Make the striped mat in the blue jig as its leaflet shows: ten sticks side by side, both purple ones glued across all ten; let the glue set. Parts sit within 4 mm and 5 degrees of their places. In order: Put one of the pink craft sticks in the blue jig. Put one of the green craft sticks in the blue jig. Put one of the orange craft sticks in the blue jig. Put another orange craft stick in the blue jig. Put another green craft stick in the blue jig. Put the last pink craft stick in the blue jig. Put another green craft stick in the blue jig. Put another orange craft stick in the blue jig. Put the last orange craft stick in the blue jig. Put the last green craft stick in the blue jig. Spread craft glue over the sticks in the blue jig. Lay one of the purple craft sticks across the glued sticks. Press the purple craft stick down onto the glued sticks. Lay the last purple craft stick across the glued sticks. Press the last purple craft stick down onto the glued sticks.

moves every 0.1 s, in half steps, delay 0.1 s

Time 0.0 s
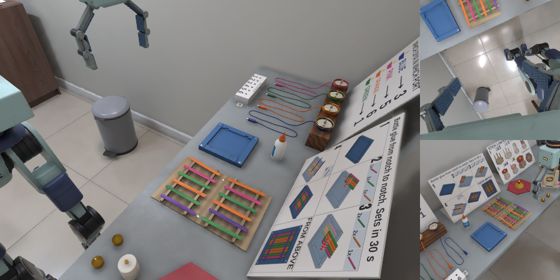C544 R453572395501600500439501421138e379465362

hold
B500502500
B500507500
B500513500
B500519500
B500525500
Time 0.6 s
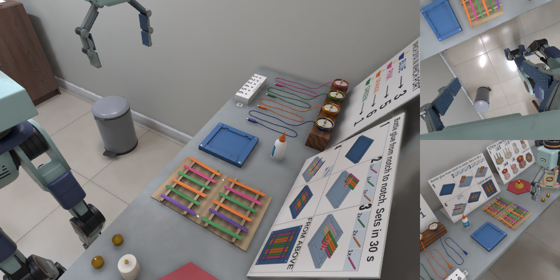C544 R455572397501600500439501421138e381465364

B500530500
B500532500
B500534500
B500535500
B500534500
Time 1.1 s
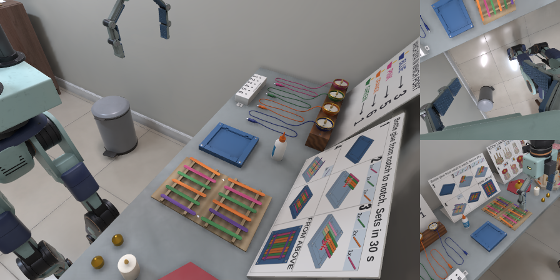C544 R465572411501600500439501421138e391465377

B500531500
B500527500
B500523500
B500518500
B500512500
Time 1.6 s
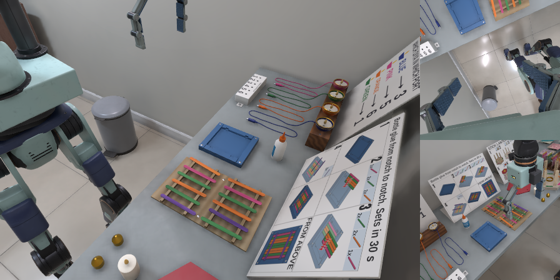C544 R475572424501600500439500421138e402465391

B500506500
hold
hold
hold
hold
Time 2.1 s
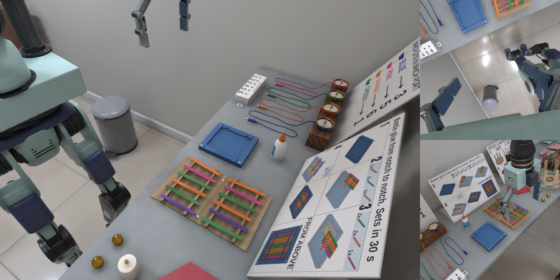C544 R476572425501600500439501421138e403465392

R510510479500500500460
R520520455500498500460
R531530431500498500460
R536536420500496500460
R536544418500496500460
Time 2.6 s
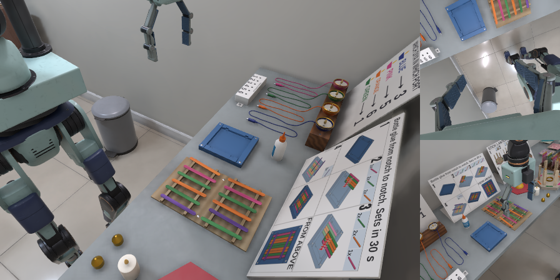C544 R481576414501600500440501420111e406466390

R537548419500498500460
R536552420500498500460
R533554424499496498460
R531560428497496499460
R530566434497498499469
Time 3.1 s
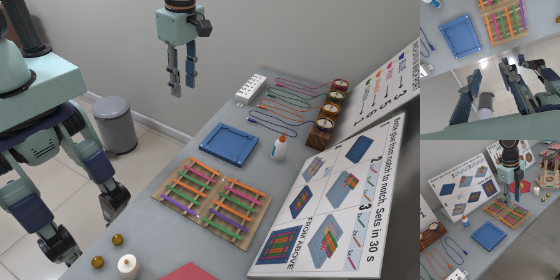C544 R491590392500600501443500418038e417471385

R530572437500498500500
R525574440500496500500
R524580445499496498500
R521586452
R518588459499496498500
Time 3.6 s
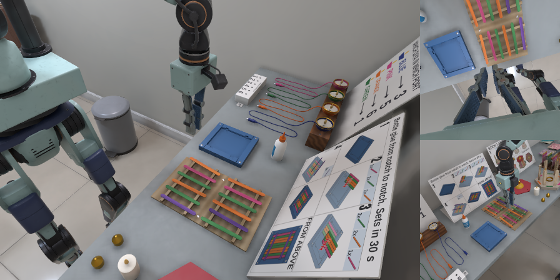C544 R498611376499600500445500416014e433480377

R517588464
R512578475499498498500
R508562483499498498500
R503532493
R501510497
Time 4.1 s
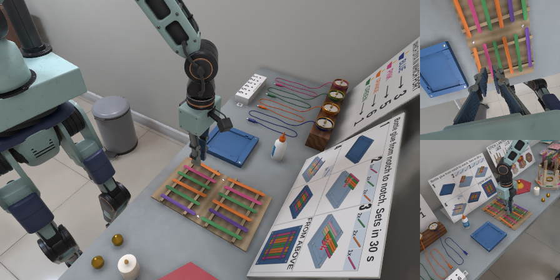C544 R501631369499600500447499415014e445493372

hold
hold
R501522502
R503546501
R503556501
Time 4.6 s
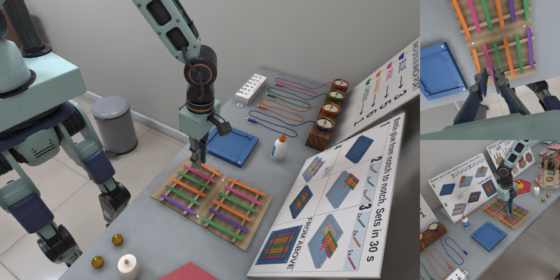C544 R502635369500600500447500415015e447495372

R500548500
R498534501
R500522500
hold
R500502500
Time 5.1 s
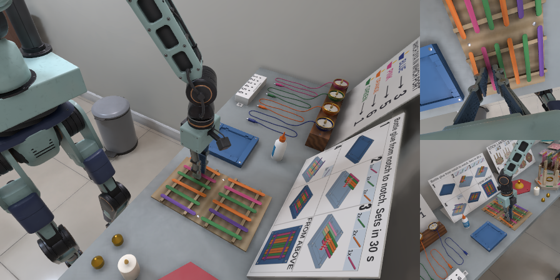C544 R502645369500600500447500415014e452502371

hold
hold
R500500500500500500494
hold
hold
hold
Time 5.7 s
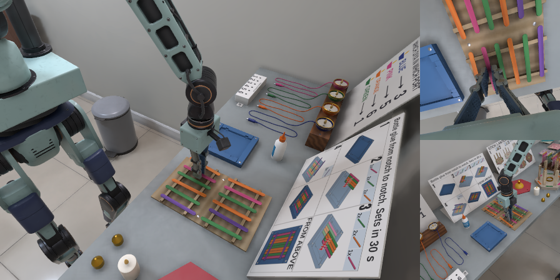C544 R502645369500600500447500415010e452503371

R500494500
R501482502
R509476513
R524478535
R539484558
R554490577500498500500
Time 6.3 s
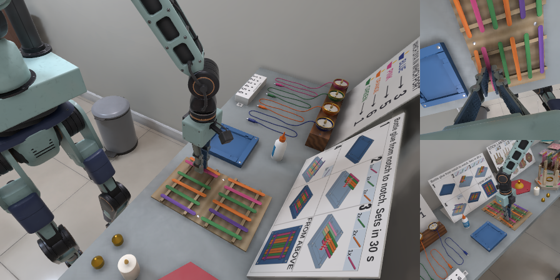C544 R504640372500600500447500415010e451501373

R561496587
R563500590500498500500
R563504590
R563508590499498498500
R557512580
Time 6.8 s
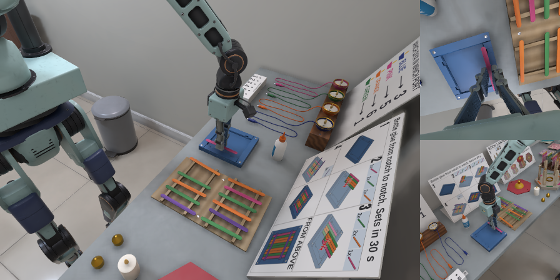C544 R520639395499600500448499414010e458509387

R548518567
R531516542502498499500
R512508518
hold
hold
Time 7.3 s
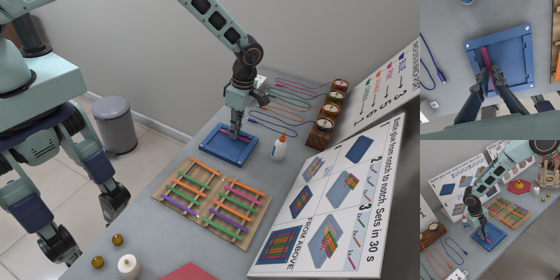C544 R530643410499600500449499414010e462520396

hold
R500502500
R497506499
R497510499
R498512501
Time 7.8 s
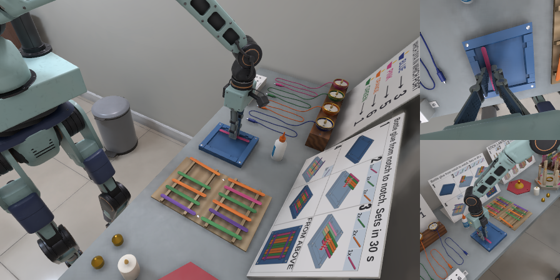C544 R530643410500600500450500414010e462519395

R500508500
hold
hold
hold
R500502500500500500504
hold
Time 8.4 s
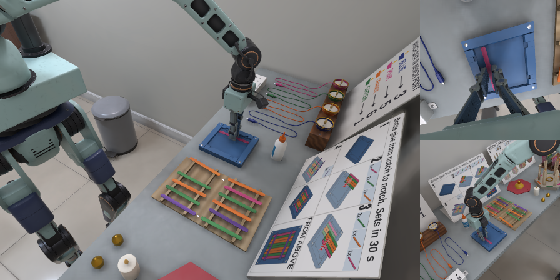C544 R530645410500600500450500414010e463520396

hold
hold
R500500500
R500490500
R498480497
R487476480
